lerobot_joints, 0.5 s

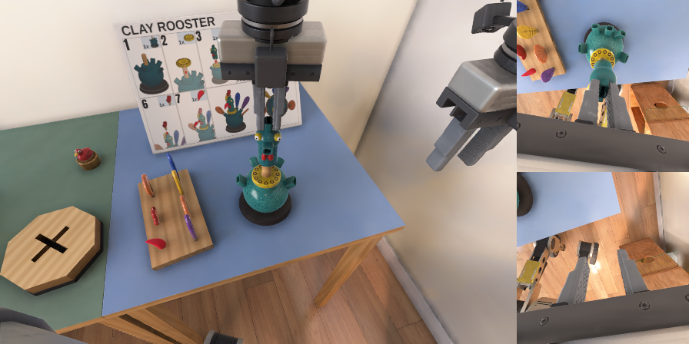R joints 130 43 -121 114 -64 77 -145, 390 -175 231, 0 0 -100, 42 -91 0, 37. L joints 119 26 -106 104 -66 82 -97, 399 70 239, 0 0 -100, 19 -98 0, 11. Torso joints 359. Base. Head 13 50. Camera 115 18 468, 62 15 -77, 23 -97 0
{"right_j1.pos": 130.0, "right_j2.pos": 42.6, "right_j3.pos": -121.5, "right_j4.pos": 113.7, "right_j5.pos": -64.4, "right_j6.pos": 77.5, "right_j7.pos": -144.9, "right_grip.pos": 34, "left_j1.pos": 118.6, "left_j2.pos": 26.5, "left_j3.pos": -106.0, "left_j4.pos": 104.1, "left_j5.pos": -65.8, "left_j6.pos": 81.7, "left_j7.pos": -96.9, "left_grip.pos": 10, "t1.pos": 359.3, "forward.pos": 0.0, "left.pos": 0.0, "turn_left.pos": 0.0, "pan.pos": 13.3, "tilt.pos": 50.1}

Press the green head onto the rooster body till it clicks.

{"right_j1.pos": 130.0, "right_j2.pos": 42.6, "right_j3.pos": -121.5, "right_j4.pos": 113.7, "right_j5.pos": -64.4, "right_j6.pos": 77.5, "right_j7.pos": -144.9, "right_grip.pos": 34, "left_j1.pos": 116.5, "left_j2.pos": 26.2, "left_j3.pos": -107.5, "left_j4.pos": 105.2, "left_j5.pos": -68.3, "left_j6.pos": 79.8, "left_j7.pos": -95.4, "left_grip.pos": 0, "t1.pos": 359.3, "forward.pos": -0.1, "left.pos": 0.0, "turn_left.pos": 0.0, "pan.pos": 13.3, "tilt.pos": 50.1}
